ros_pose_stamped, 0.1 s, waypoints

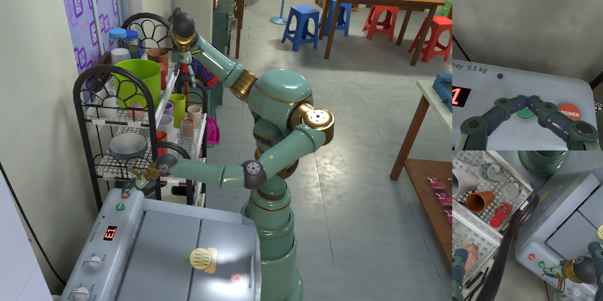R 308 -167 1305, 0 0 -100, 0 100 0, 83, tips 0 -50 96, 0 49 97. L 581 -113 1029, 62 -48 -62, -62 -79 0, 0, tips 0 5 95, 0 -5 96. Camera 934 720 1864, -54 -58 -61, -76 65 5
right_pose: {position: {x: 0.3079, y: -0.1665, z: 1.3046}, orientation: {x: 0.000, y: -1.000, z: -0.001, w: 0.001}}
right_gripper: {position: 0.0832}
right_thumb: {thumb_x: 0.0000, thumb_y: -0.0495, thumb_z: 0.0964}
right_index: {index_x: 0.0000, index_y: 0.0490, index_z: 0.0969}
left_pose: {position: {x: 0.5814, y: -0.1134, z: 1.0295}, orientation: {x: 0.850, y: -0.294, z: 0.414, w: 0.142}}
left_gripper: {position: 0.0000}
left_thumb: {thumb_x: 0.0000, thumb_y: 0.0045, thumb_z: 0.0955}
left_index: {index_x: 0.0000, index_y: -0.0045, index_z: 0.0958}

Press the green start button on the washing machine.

right_pose: {position: {x: 0.3079, y: -0.1659, z: 1.3046}, orientation: {x: 0.000, y: -1.000, z: 0.000, w: 0.001}}
left_pose: {position: {x: 0.5412, y: -0.0810, z: 1.0784}, orientation: {x: 0.849, y: -0.294, z: 0.414, w: 0.142}}
left_gripper: {position: 0.0520}
left_thumb: {thumb_x: 0.0000, thumb_y: 0.0315, thumb_z: 0.0965}
left_index: {index_x: 0.0000, index_y: -0.0315, index_z: 0.0968}
